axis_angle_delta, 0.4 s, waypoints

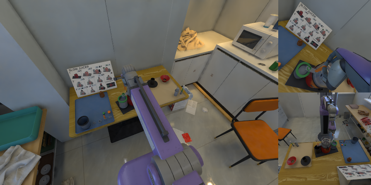R 665 28 1036, -6 1 -100, 100 -2 -6, 0, tips 18 39 103, 20 52 102, 7 32 69, -8 28 65, -16 31 56. Base. Head -20 49. Camera 29 144 1672, 62 -23 -75, -35 -94 0

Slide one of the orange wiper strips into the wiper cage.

position: -0.4 -8.9 1.1; rotation: 0.01 0.01 1.00 4.2; thumb: 0.2 1.5 -0.9; index: 0.3 -1.2 -1.0; middle: 0.0 0.0 0.1; ring: 0.0 0.0 -0.2; little: 0.0 0.0 0.1
base: 0.0 0.0 0.0
